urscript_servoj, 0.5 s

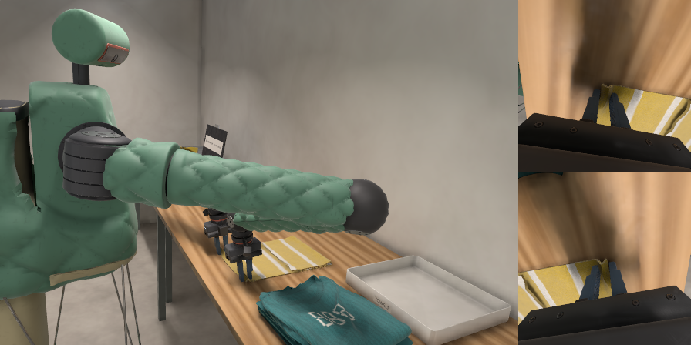R joints 85 30 -116 127 61 -72 14, 522 -14 14, 12 0 -99, -99 0 -12, 18. L joints 48 56 -76 133 52 -87 -15, 520 200 14, 12 0 -99, 99 0 12, 19. Torso joints 692. Base. Camera 29 -1081 644, 43 87 -23, 90 -43 5
servoj([1.4802, 0.5169, -2.0176, 2.2161, 1.0620, -1.2593, 0.2496]) # right
rq_move(213) # right
servoj([0.8422, 0.9808, -1.3307, 2.3273, 0.9049, -1.5271, -0.2664]) # left
rq_move(212) # left
set_torso([0.692])
set_base([0.000, 0.000, 0.0000])

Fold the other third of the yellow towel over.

servoj([1.4819, 0.5159, -2.0168, 2.2036, 1.0692, -1.2566, 0.2342]) # right
rq_move(243) # right
servoj([0.8447, 0.9757, -1.3301, 2.3152, 0.9046, -1.5268, -0.2729]) # left
rq_move(245) # left
set_base([0.000, 0.000, -0.0001])
